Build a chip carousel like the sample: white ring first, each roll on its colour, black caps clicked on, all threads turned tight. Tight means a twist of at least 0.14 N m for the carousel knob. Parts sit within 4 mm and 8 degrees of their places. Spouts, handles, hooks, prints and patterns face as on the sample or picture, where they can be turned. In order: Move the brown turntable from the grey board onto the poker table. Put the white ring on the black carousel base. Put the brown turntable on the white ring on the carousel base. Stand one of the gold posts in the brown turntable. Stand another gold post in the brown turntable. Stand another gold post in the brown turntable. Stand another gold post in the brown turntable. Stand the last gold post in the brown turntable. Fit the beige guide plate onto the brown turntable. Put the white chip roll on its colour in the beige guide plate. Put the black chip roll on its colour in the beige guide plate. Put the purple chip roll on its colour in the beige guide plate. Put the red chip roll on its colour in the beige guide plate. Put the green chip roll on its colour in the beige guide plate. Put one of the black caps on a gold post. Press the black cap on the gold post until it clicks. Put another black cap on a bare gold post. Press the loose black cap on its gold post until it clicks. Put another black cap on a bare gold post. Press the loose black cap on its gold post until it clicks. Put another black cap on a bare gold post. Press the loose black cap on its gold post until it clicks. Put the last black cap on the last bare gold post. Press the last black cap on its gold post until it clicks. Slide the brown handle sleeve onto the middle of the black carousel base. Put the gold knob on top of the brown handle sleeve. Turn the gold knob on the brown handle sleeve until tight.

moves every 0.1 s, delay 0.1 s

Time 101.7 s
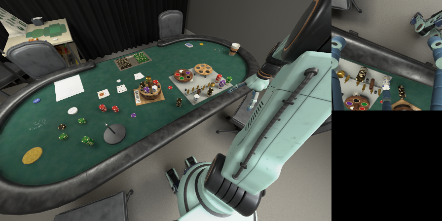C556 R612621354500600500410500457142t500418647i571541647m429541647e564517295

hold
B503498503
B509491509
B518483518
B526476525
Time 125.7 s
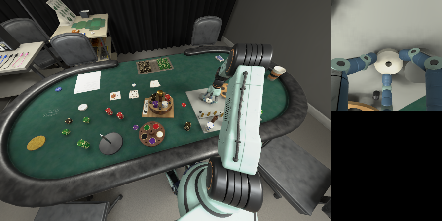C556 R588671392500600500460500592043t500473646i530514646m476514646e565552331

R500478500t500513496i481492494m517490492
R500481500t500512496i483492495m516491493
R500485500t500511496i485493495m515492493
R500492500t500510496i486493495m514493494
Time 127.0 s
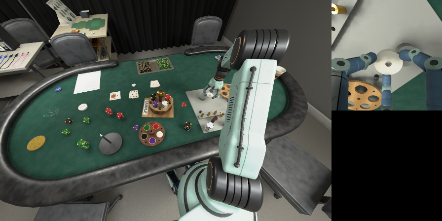C556 R580652388500600500456500590044t500472646i530515646m476514646e558537322

R454485478499487500500t500509497i488493496
R452489477499486500500
R452491477499486501500
R452492477499486501500
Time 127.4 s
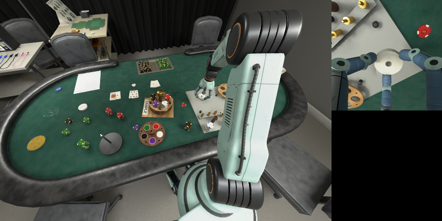C556 R560646378501600500439500579044t500472646i530514646m476514646e548528313

R452492477500486500500
R452491477500486500500
R451491477499486501500
R452492477499486501500
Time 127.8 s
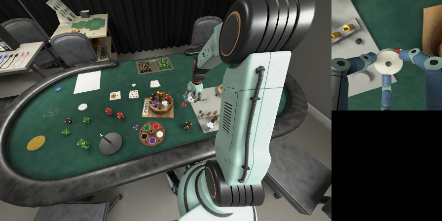C556 R539643368501600500424500564044t500472646i530514646m476514646e539522305

R452492477499485501500
R452491477499486501500
R452491478500486500500
R452492477500486500500
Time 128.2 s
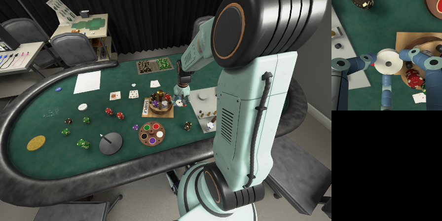C556 R518639358501600500411501546044t500472646i530514646m476514646e533518297

R452492477499486501500
R451491477499486501500
R452491477499486501500
R452492477499486501500
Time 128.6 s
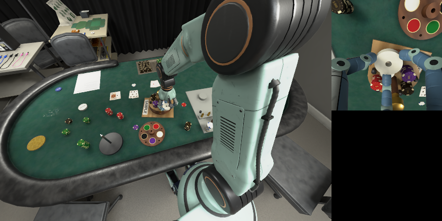C556 R497635348501600500404501527044t500472646i530514646m476514646e527516291

R451491477500486501500
R451491477500486501500
R452492477499486500500
R452492477499486500500
